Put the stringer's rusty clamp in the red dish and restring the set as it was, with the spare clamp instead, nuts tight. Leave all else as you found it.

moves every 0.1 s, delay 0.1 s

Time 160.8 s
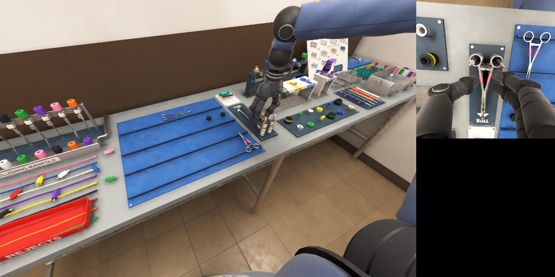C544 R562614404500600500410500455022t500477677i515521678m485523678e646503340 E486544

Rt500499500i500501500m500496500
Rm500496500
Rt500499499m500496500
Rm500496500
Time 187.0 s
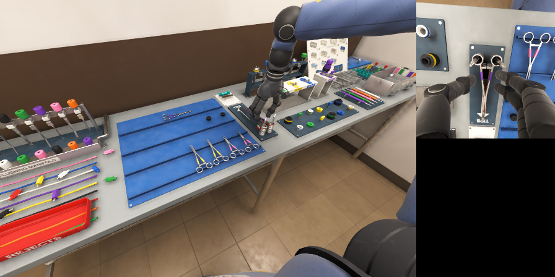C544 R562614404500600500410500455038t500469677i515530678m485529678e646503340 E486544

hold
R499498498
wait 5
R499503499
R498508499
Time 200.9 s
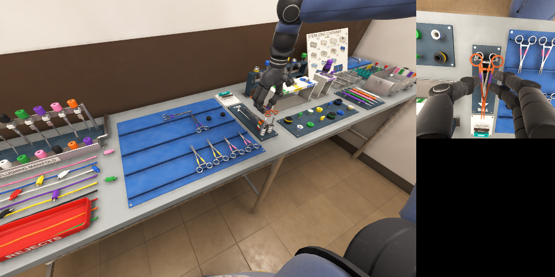C544 R561600403500600501411500455019t500479676i515522678m485517677e645496337 E486544

R465496478500492500500e487493508
R457503473500490500500e483494512
R455503471500489500500e480493513
R455502471500489500500e479493514
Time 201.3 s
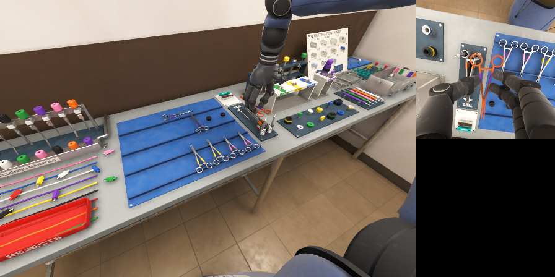C544 R548597395500600500417501445019t500479676i515522678m485517677e639491340 E486544

R455500470500488501500e477492514
R455500470499488501500e476491514
R455500471499489501500e473492514
R455500471500489501500e471492514
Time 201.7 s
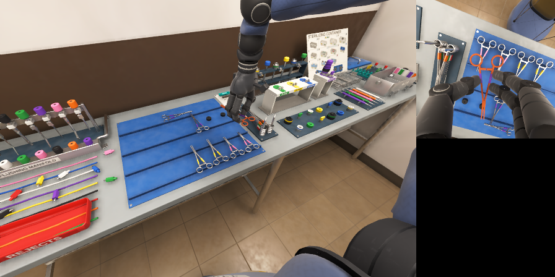C544 R526599380501600501429501429019t500479676i515522678m485517677e623484348 E486544

R455499471500489501500e469492514
R454499471499489501500e467492514
R455500471499489501500e465493514
R455500470499488501500e464493513
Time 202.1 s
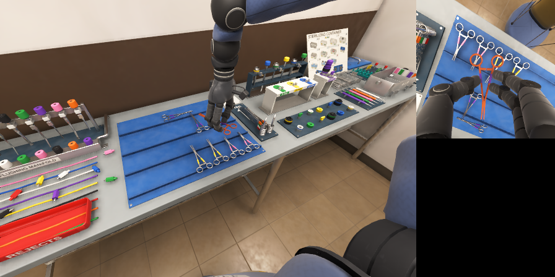C544 R509599370501600501440501420019t500479676i515522678m485517677e611480353 E486544

R455499470500488501500e462494512
R454499471500489501500e460495511
R454499471499489501500e458495510
R465500477499492501500e469497508
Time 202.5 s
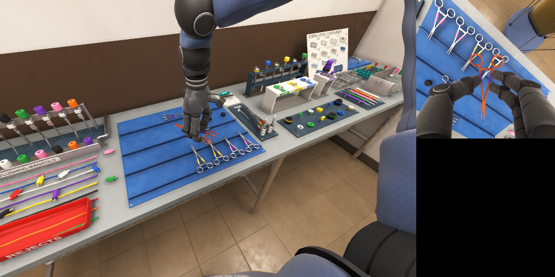C544 R487599355500600501458501409019t500479676i515522678m485517677e586474358 E486544

R484500489500496501500
hold
hold
hold
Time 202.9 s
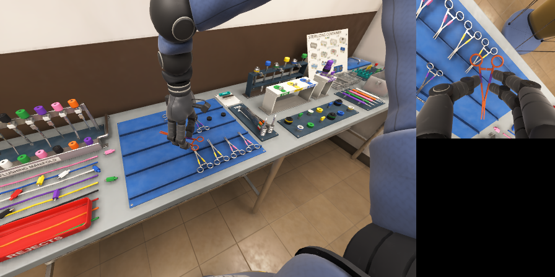C544 R481599351500600501463501407019t500479676i515522678m485518677e583474359 E486544

R479499487500495500500
R459499474500491500500e458496505
R452500470500489500500t500508498i500492497e450494503
R454500470500489500500e453496503
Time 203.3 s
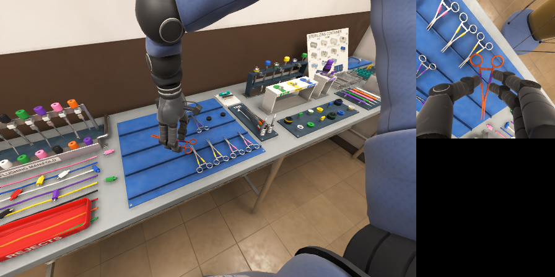C544 R470599344500600500472500404019t500479676i515522678m485517677e566471360 E486544

R457499471500489501500e454498501
R457500471500489501500e454499499
R456500471500489501500e453500498
R455500471500488501500e453500496
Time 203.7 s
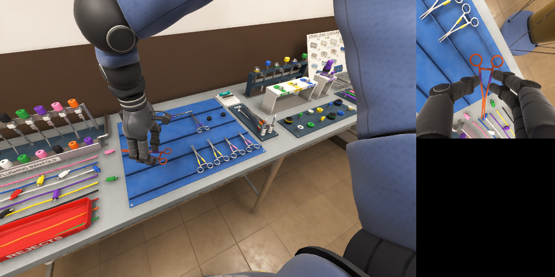C544 R451600331500600501488501401019t500478676i515521678m485517677e544470359 E486544

R455500471499488501500e453500493
R455500471499489501500
R456499471500489501500
R456499471500489501500
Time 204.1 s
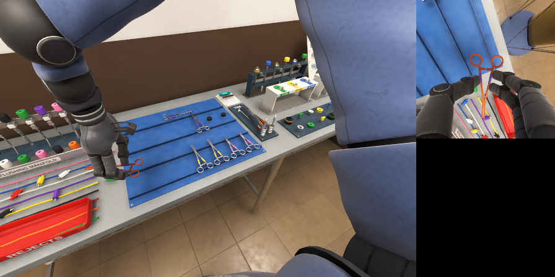C544 R433600320499600500504500400019t500478676i515521678m485517677e528469356 E486544

R456500471500489501500e454501484
R456500471500489501500e455500481
R455500470500489501500e456502480
R456501471500489501500
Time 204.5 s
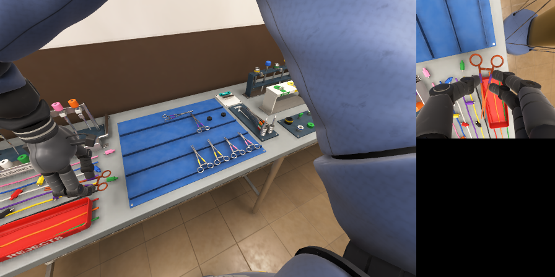C544 R414600308499600500521500402019t500478676i515521678m485517677e507469348 E486544

R458502473500489501500
R463506476500490501500
R474516483500493501500
R486524490e479514496
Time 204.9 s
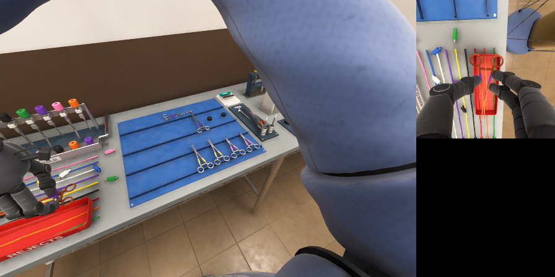C544 R394603295499600499539500408019t500478676i515521678m485517677e485473338 E486544

R495526495500499501500e486515502
R500523498e492515506
R502516500
R501508500
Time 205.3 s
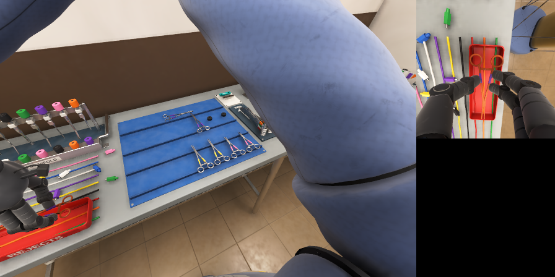C544 R392613293499600499540500408019t500478676i515521678m485517677e481477338 E486544

R501502499
hold
hold
hold
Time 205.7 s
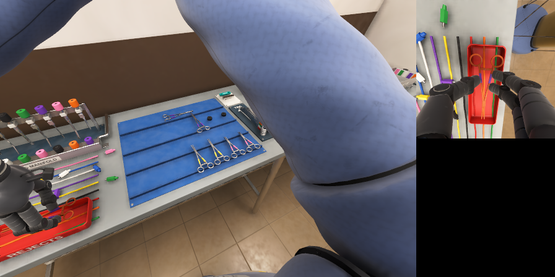C544 R392616293499600499540500408019t500478676i515521678m485517677e480479339 E486544

hold
hold
R502500500
hold
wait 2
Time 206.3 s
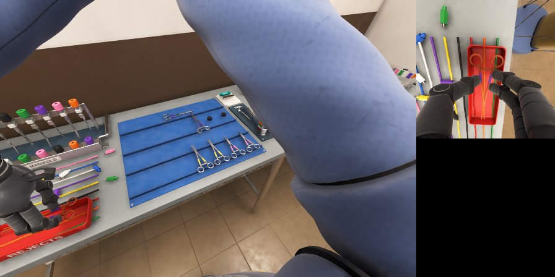C544 R392616294499600499540500408019t500478676i515521678m485517677e481479339 E486544

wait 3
R501503499
R501507500
R501510500500499500500
R501512500
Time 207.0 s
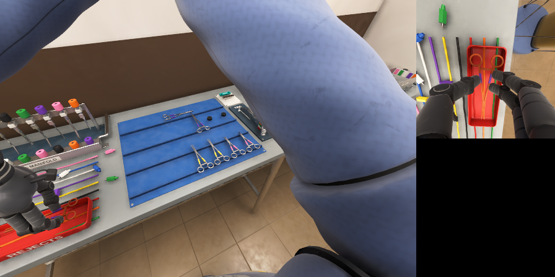C544 R393618294499600499540500408019t500478676i515521678m485517677e480480340 E486544

R501512499
R500511499
R500508499
R501505499
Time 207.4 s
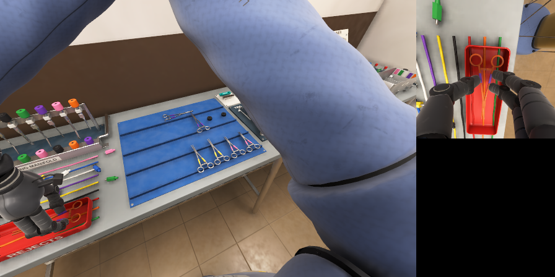C544 R393624294499600499541500409019t500478676i515521678m485517677e478484341 E486544

hold
hold
hold
R500500499
R500501499
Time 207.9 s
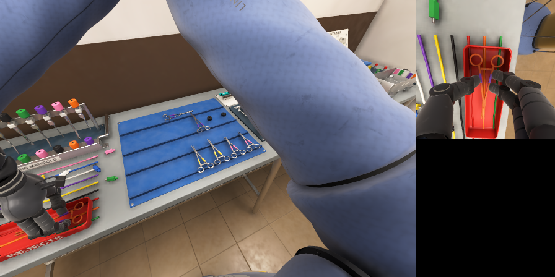C544 R393625294499600499541500409019t500478676i515521678m485517677e478485341 E486544

R500503499
R501503499
R501503500
R500503500
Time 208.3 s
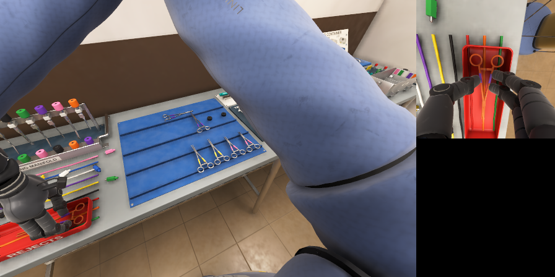C544 R393626294499600499541500409019t500478676i515521677m485517677e477486341 E486544

R500499499
Rt500509497i500493499m500495499
hold
hold
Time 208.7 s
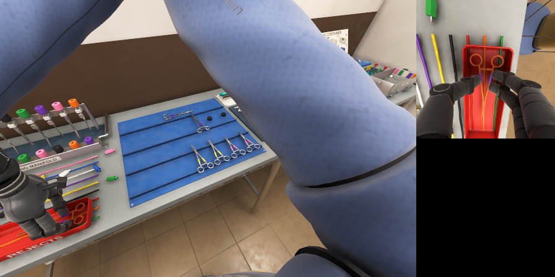C544 R393626294499600499541499409019t500479676i515522678m485518678e477486342 E486544

R501499499
hold
Rt500505498i500496499m500497499
R500499499t500501500i500499500m500499500
Rt500499500i500501500m500501500
Rt500497500i500503500m500503500
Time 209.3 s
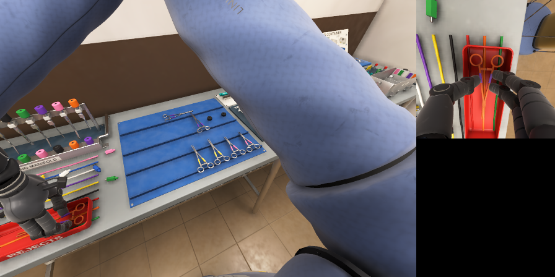C544 R393626294499600499541500409020t500478676i515522679m485518678e477486342 E486544

Rt500497500i500504500m500504500
hold
Rt500499500i500504500
hold
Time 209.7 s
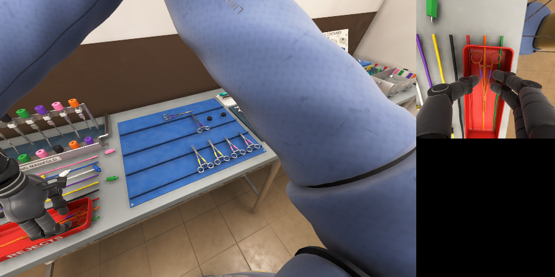C544 R393626294499600499541500409026t500475677i515524678m485522678e477486342 E486544

R501497499i500504500
R501491499
R501482499
R501472499i500498500m500502500
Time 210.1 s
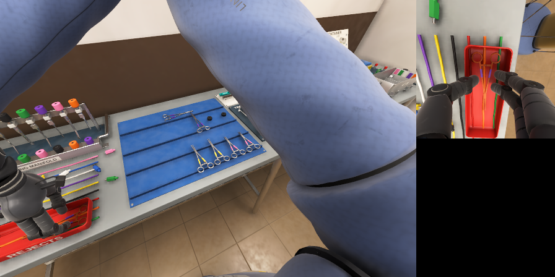C544 R393624294498600499541500409028t500475677i515527678m485522678e478485341 E486544

R504464500
R508460503i500497500e520476496
R509464504t500499500
R508471503
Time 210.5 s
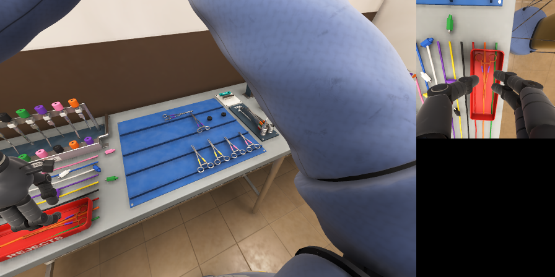C544 R395608295498600499541500409028t500475677i515525678m485524678e485476340 E486544

R506479502
R503487500
R501494499
hold
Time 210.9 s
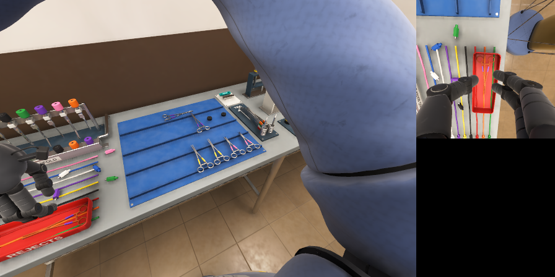C544 R397600296498600499541500409028t500474677i515525678m485524678e491470340 E486544

R500499499
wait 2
Rt500498501i500502501m500503501
Rt500483505i500517504m500517504
Rt500464506i500539505m500536504
Rt500447501i500556500m500554500
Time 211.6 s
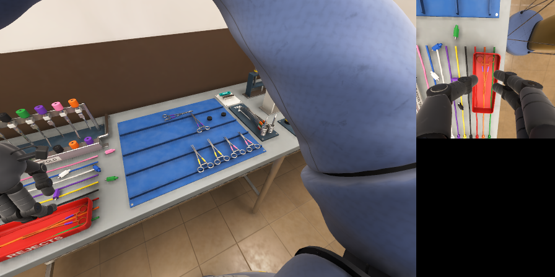C544 R397600296498600499541500409037t500469679i515529680m485529680e490470340 E486544

Rt500454496i500544497m500549496
Ri500530494m500532494
Rt500484495m500514496
hold
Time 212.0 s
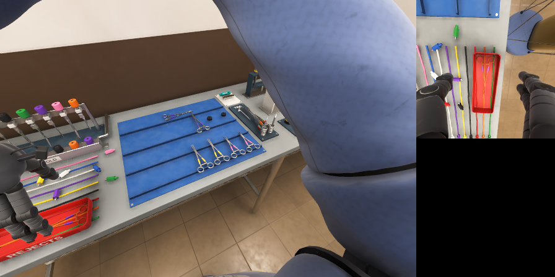C544 R397600296499600499541500409148t500414679i515584680m485586680e491470340 E486544

hold
R502499502500502500500t500507500i500493500m500492500
R504499505500504500500t500513500i500488500m500488500
R507499509501507500500t500512500i500489500m500488500
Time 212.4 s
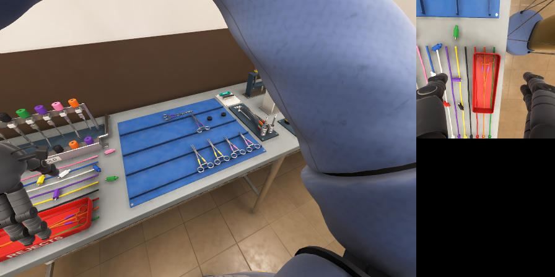C544 R398600297499600499539500408151t500412677i515586679m485585679e492471341 E486544

R511499513501511500500t500510499i500489499m500489499
R515499519501515500500t500507500i500489500m500489500
R517499524501518500500t500506500i500489500m500489500e521502514
R519498526501520500500t500506500i500488500m500488500e523502515
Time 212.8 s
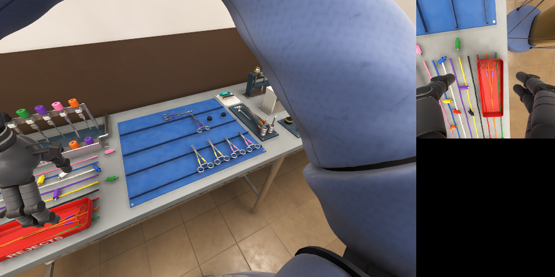C544 R402600303498600501524501403125t500424677i515572678m485571678e496471344 E486544

R520498527501521500500t500507500i500488500m500488500e523503515
R520499527501522500500t500508500i500488500m500488500
R519499527501522500500t500508500i500488500m500488500
R519499527501521499500t500509500i500488499m500488498
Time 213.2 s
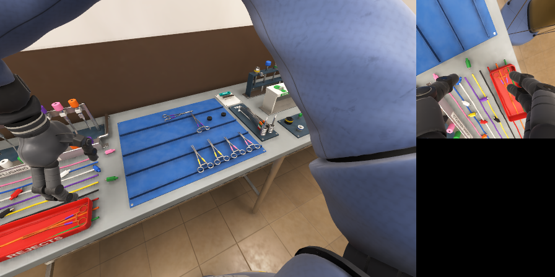C544 R412600317498600502487502401100t500434677i515556678m485555678e509473353 E486544

R519499527501521499500t500509500i500488494m500488493
R519499527502521499500t500510500i500488488m500488487e520502509
R519499527502521499500t500510500i500487484m500488485e520502508
R518500527501521499500t500510499i500489488m500489489e519505510
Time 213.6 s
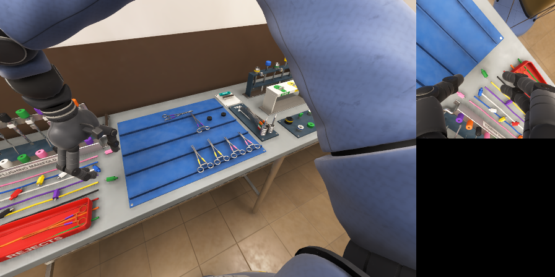C544 R419600328500600504459503409076t500443677i515542672m485541671e516474356 E486544

R517501528501521499500t500511491i500497494m500497495e517507510
R514502530501521499500t500512486i500498498m500498498e515508510
R512504530501521499500t500512484i500497499m500498499e512509509
R511505531501521499500t500511490
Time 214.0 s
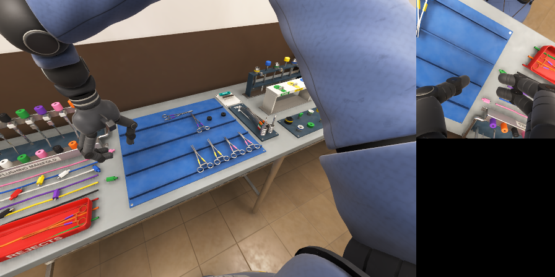C544 R427601342502600504432505427052t500458669i515533660m485532660e525477361 E486544

R510506530501520499500t500503501
R510506531501520499500t500495504i500499500m500499500
R510506531501521499500t500499498e507508506
R510505531501521499500t500503495e504496498
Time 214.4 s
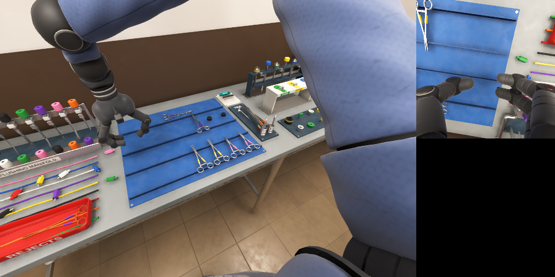C544 R432604356505600504412506452043t500465663i515530660m485530660e530482365 E486544

R510505531501520499500t500505496e503495497
R510504531501520499500e505504503
R510505531501520499500t500502500e506512509
R510506531501520499500e506514510
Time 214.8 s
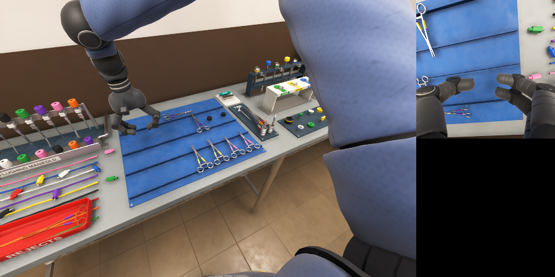C544 R437607372508600502401508486039t500468658i515530660m485530660e534483366 E486544

R510506531501521499500e505514509
R510506531500521499500e504514508
R510505531500520499500e501506503
R511505531501520499500e499500500
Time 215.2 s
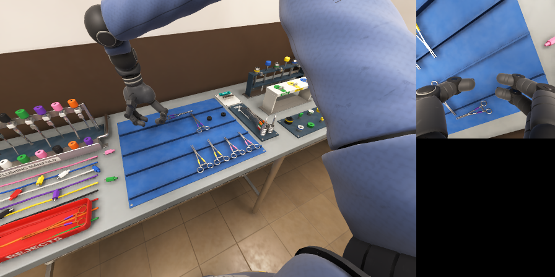C545 R441610385509600499402509515039t500469659i515530660m485530660e535487368 E486544

R510504531501520499500e500505503
R510505531500521499500e502513507
R511506532500521499500
R510506532500520500500
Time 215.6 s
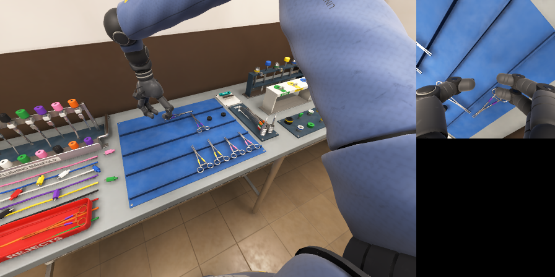C544 R447613401510599495413511549039t500469659i515530660m485530660e536491371 E486544

R510505531500520500500
R510505530500520499500
R510506530500520499500e497517507
R510507530500521499500e497518507
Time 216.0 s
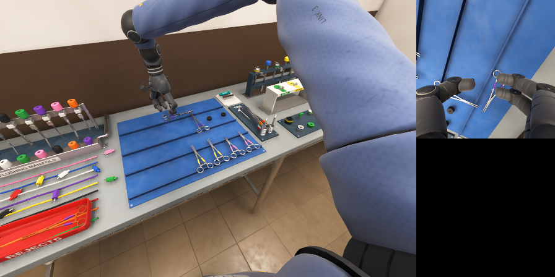C545 R451616415508599490433513573039t500469659i515530660m485530660e537498374 E486544

R509507527500520499500e498519507
R506510520500514500500e498518507
R504512513501509500500
R502511507
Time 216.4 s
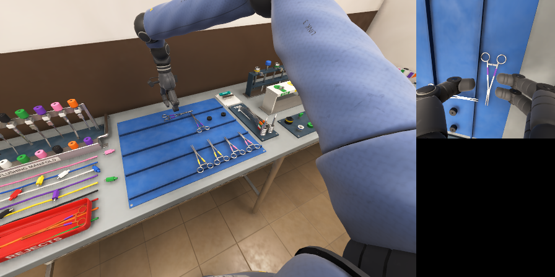C545 R455621426506599487454514588039t500469659i515530660m485530660e537505377 E486544

R501509502
R500506499
R499502499
R499500499
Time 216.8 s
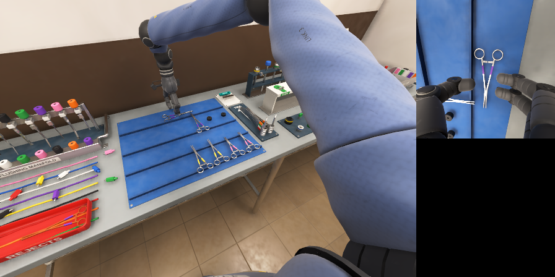C545 R455625428506599488456514589039t500469659i515530660m485530660e537507377 E486544

hold
hold
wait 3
R498498498
hold
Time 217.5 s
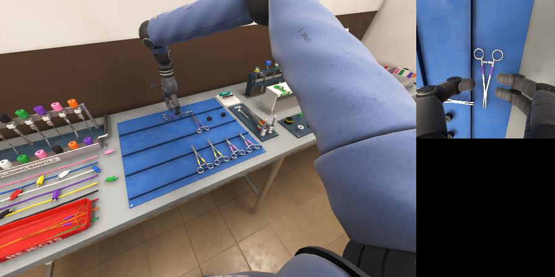C545 R455625428506599488456513589039t500469659i515530660m485530660e537507378 E486544

hold
hold
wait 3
R498498498500495500500
R496498498501488500500t500502499i500498499m500498499
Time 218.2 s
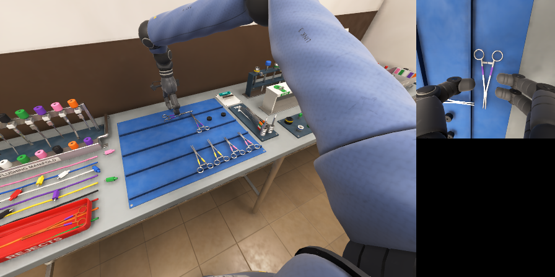C545 R455625428506599488455513588039t500469659i515530660m485530660e537507377 E486544

R493499498502479501500t500503500i500497500m500497500
R491499497502470501500t500501500i500499500m500499500e485490494
R490499497502463502500t500503499i500498500m500498500e484486492
R489498497502460502500t500499500i500500501m500500501e487487492
